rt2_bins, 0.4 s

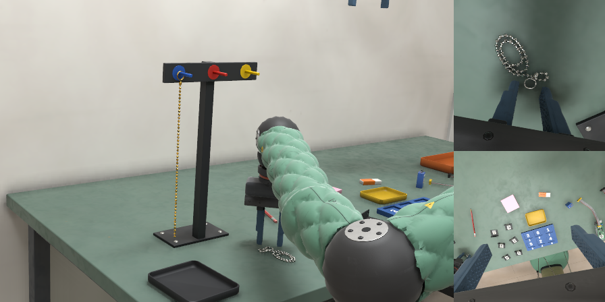R 922 60 505, 0 0 -100, 0 -100 0, 110. L 654 540 22, -1 0 -100, 64 77 0, 30. Camera -252 1274 482, 80 -55 -24, -55 -83 6

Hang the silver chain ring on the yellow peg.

0 128 128 128 128 128 128 0 128 128 120 128 128 128 186
